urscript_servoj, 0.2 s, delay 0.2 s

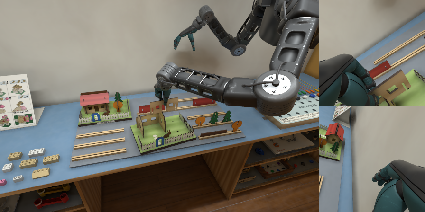R joints 12 19 -22 132 7 -101 30, 459 -160 356, 0 0 -100, 100 0 0, 96, tips 15 -12 123, 21 106 124, 4 106 125, -13 107 122. L joints 17 56 -32 101 79 -56 -40, 480 271 217, -2 -1 -100, -51 86 0, 0, tips 15 -40 124, 21 -54 124, 4 -54 123, -10 -40 67. Torso joints 603. Base. Camera 310 996 705, 21 -80 -57, -96 -26 0
servoj([0.2007, 0.3393, -0.3848, 2.2987, 0.1188, -1.7559, 0.5168]) # right
rq_move(0) # right
set_thumb([0.015, -0.012, 0.123]) # right
set_index([0.021, 0.106, 0.124]) # right
set_middle([0.004, 0.106, 0.125]) # right
set_ring([-0.013, 0.107, 0.122]) # right
servoj([0.2925, 0.9692, -0.5664, 1.7615, 1.3819, -0.9830, -0.6970]) # left
rq_move(255) # left
set_thumb([0.015, -0.040, 0.124]) # left
set_index([0.021, -0.054, 0.124]) # left
set_middle([0.004, -0.054, 0.123]) # left
set_ring([-0.010, -0.040, 0.067]) # left
set_torso([0.603])
set_base([0.000, 0.000, 0.0000])

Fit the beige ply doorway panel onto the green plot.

servoj([0.3815, 0.8786, -0.5692, 1.4965, 1.4494, -1.0233, -0.9011]) # left
set_thumb([0.016, -0.055, 0.118]) # left
set_index([0.021, -0.047, 0.121]) # left
set_middle([0.005, -0.047, 0.120]) # left
set_ring([-0.010, -0.040, 0.066]) # left
